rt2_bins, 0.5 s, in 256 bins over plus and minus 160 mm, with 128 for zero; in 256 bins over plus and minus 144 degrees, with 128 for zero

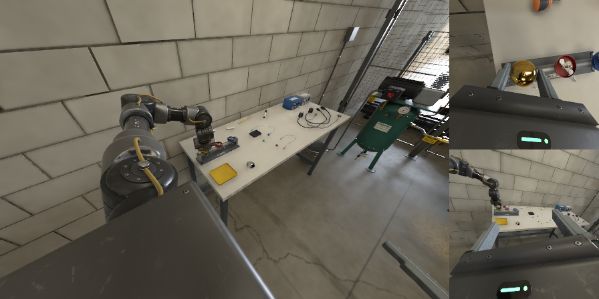R 414 -43 406, 31 95 -7, 88 -26 40, 110. L 392 680 86, 18 47 -87, 94 -34 1, 54. Camera 99 69 660, 44 61 -66, 81 -58 0

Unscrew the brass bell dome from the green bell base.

0 128 128 128 128 128 128 0 127 128 131 128 128 152 143
